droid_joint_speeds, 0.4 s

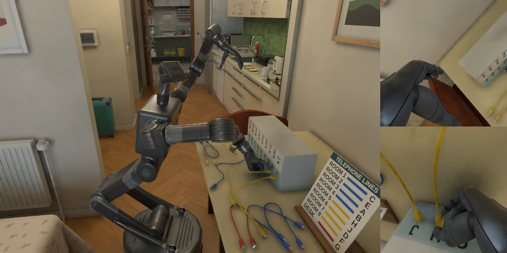R joints 115 14 -123 100 56 -80 -60, 597 -125 846, 90 -43 -12, -12 2 -99, 14, tips 15 26 124, 15 68 125, 7 43 71, -10 41 63, -22 39 57. L joints 155 52 -83 88 101 -112 38, 399 299 1266, 0 0 -100, -100 0 0, 96, tips 15 12 123, 21 -106 124, 4 -106 125, -13 -107 122, -28 -104 102. Torso joints 179. Base. Camera 389 -1232 1557, -14 90 -40, 99 15 -2

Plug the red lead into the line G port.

[0.06, 0.00, 0.05, 0.26, 0.04, -0.16, 0.15, 0.86, 0.000, 0.000, 0.000, 0.000, 0.000, 0.000, 0.000, -0.001, 0.006, 0.000, 0.000, 0.000, 0.000, 0.000, 0.003, 0.00, 0.00, 0.00, 0.00, 0.00, 0.00, 0.00, 0.00, 0.000, 0.000, 0.000, 0.000, 0.000, 0.000, 0.000, 0.000, 0.000, 0.000, 0.000, 0.000, 0.000, 0.000, 0.000, 0.000, 0.000, 0.000, 0.000]
